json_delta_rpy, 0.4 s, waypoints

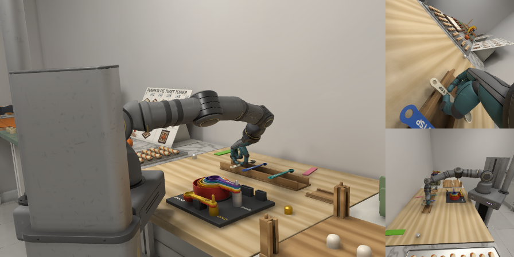R 513 -298 27, 0 0 -100, 68 73 0, 4, tips 15 25 91, 15 47 92, 6 37 56. Base. Camera -895 -378 444, 97 17 -19, 16 -99 -6

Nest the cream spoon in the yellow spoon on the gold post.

{"arm": {"position": {"x": 0.0, "y": 0.0, "z": 8.0}, "grip": 0.00, "thumb": {"thumb_x": 0.7, "thumb_y": 5.6, "thumb_z": -2.9}, "index": {"index_x": 1.0, "index_y": -5.3, "index_z": -3.2}, "middle": {"middle_x": 0.0, "middle_y": 0.0, "middle_z": -2.4}}, "base": {"forward": -0.2, "left": 0.1, "turn_left": 0.0}}
